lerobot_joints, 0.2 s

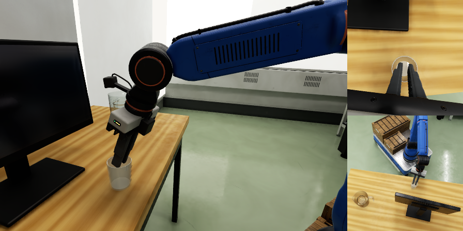R joints 38 0 105 -9 54 -157, 742 -480 839, 21 -32 -92, -84 -54 0, 14. Camera 867 -25 1130, -51 -79 -33, -85 53 4
{"j1.pos": 37.8, "j2.pos": -0.4, "j3.pos": 105.0, "j4.pos": -8.9, "j5.pos": 54.4, "j6.pos": -156.6, "grip.pos": 11}

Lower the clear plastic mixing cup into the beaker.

{"j1.pos": 38.1, "j2.pos": -0.2, "j3.pos": 106.0, "j4.pos": -8.6, "j5.pos": 52.8, "j6.pos": -156.7, "grip.pos": 28}
